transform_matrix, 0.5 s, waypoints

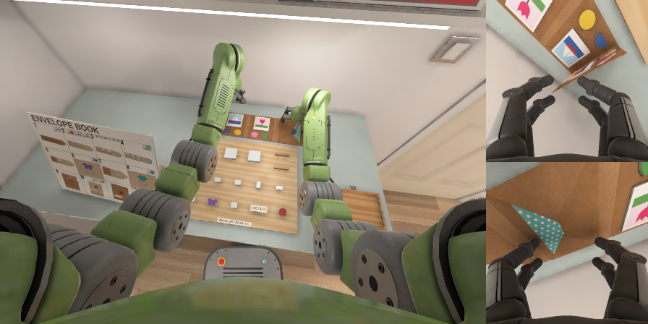R 680 -238 33, 45 -1 -89, 44 87 21, 85, tips 18 -50 147, 18 51 146, -18 51 146, -18 -51 147. L 720 55 134, 39 6 -92, -56 81 -18, 36, tips 19 23 145, 18 -29 147, -18 -28 147, -18 28 147. Base. Head 0 60. Camera 99 -1 692, 50 0 -87, 0 -100 0
right matrix: -0.780 0.436 0.449 0.680 0.484 0.875 -0.009 -0.238 -0.397 0.211 -0.893 0.033; gripper: 0.085; thumb: 0.018 -0.050 0.147; index: 0.018 0.051 0.146; middle: -0.018 0.051 0.146; ring: -0.018 -0.051 0.147
left matrix: -0.732 -0.561 0.386 0.720 -0.587 0.807 0.060 0.055 -0.345 -0.183 -0.921 0.134; gripper: 0.036; thumb: 0.019 0.023 0.145; index: 0.018 -0.029 0.147; middle: -0.018 -0.028 0.147; ring: -0.018 0.028 0.147
base: 0.000 0.000 0.000
head: -0.001 1.050

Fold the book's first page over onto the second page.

right matrix: -0.778 0.436 0.453 0.681 0.492 0.870 0.008 -0.238 -0.391 0.229 -0.892 0.029; gripper: 0.086; thumb: 0.019 -0.050 0.147; index: 0.018 0.052 0.146
left matrix: -0.732 -0.560 0.388 0.715 -0.587 0.807 0.057 0.005 -0.346 -0.186 -0.920 0.089; gripper: 0.043; thumb: 0.019 0.031 0.147
head: 0.002 1.033
